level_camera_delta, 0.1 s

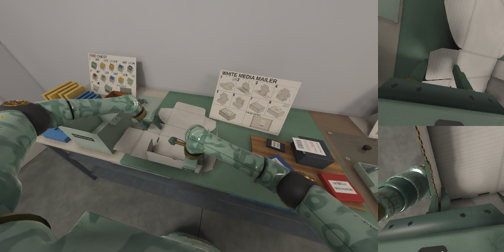R -7 518 260, -16 99 4, 19 -1 98, 3. L -195 517 492, 32 93 20, 94 -28 -20, 60. Base. Head 14 46. Camera 1422, 0 72 70, 100 0 0

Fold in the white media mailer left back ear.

R499502500499500500498 L511479498500500499499 B500500500 E499500
